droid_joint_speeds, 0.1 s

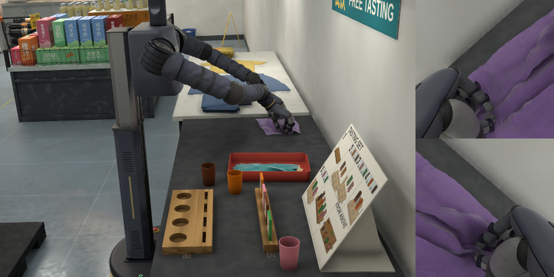R joints 60 -10 -91 58 25 -65 78, 566 163 14, 2 2 -100, 99 10 2, 8, tips 15 37 123, 21 51 125, 4 69 124, -12 57 122, -28 59 109. L joints 45 63 -73 96 37 -38 52, 547 346 14, 2 -2 -100, -100 3 -2, 14, tips 16 -35 122, 21 -52 123, 4 -76 124, -12 -63 122, -28 -90 109. Torso joints 739. Base. Camera 380 -2024 785, -7 94 -35, 100 6 -4

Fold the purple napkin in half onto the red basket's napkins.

[0.00, -0.01, 0.00, -0.03, 0.01, 0.02, -0.01, 1.00, 0.000, 0.000, 0.000, 0.000, 0.000, 0.000, 0.000, 0.000, 0.000, 0.000, 0.000, 0.000, 0.000, 0.000, 0.000, 0.01, -0.01, 0.00, -0.02, 0.01, 0.00, -0.02, 0.77, -0.001, -0.010, -0.003, 0.002, 0.016, -0.002, 0.000, 0.000, 0.000, 0.000, 0.016, 0.000, 0.000, 0.000, 0.000, 0.000, 0.000, 0.000, 0.00]
